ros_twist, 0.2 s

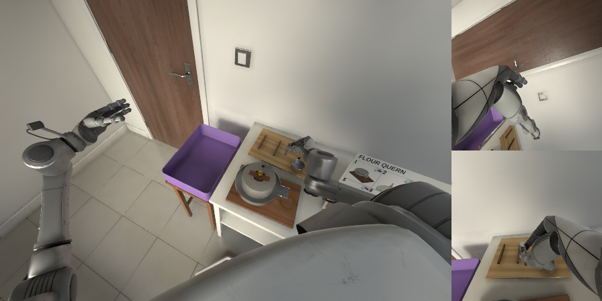R 452 -490 212, 61 18 -77, 35 -93 6, 0, tips 17 40 133, 17 62 135, 7 49 68, -11 47 60. L 676 95 445, 0 -99 17, -96 5 29, 104, tips 9 10 133, 25 -112 135, 7 -113 135, -11 -113 131. Camera 123 -32 815, 56 -25 -79, -41 -91 0

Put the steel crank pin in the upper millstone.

right_twist: {linear: {x: -0.015, y: 0.229, z: 0.058}, angular: {x: 0.00, y: 0.00, z: 0.66}}
right_gripper: {position: 0.000}
right_thumb: {thumb_x: 0.000, thumb_y: 0.000, thumb_z: 0.000}
right_index: {index_x: 0.000, index_y: 0.000, index_z: 0.000}
right_middle: {middle_x: 0.000, middle_y: 0.000, middle_z: 0.000}
right_ring: {ring_x: 0.000, ring_y: 0.000, ring_z: 0.000}
left_twist: {linear: {x: 0.000, y: 0.000, z: 0.000}, angular: {x: 0.00, y: 0.00, z: 0.00}}
left_gripper: {position: 0.104}
left_thumb: {thumb_x: 0.000, thumb_y: 0.000, thumb_z: 0.000}
left_index: {index_x: 0.000, index_y: 0.000, index_z: 0.000}
left_middle: {middle_x: 0.000, middle_y: 0.000, middle_z: 0.000}
left_ring: {ring_x: 0.000, ring_y: 0.000, ring_z: 0.000}
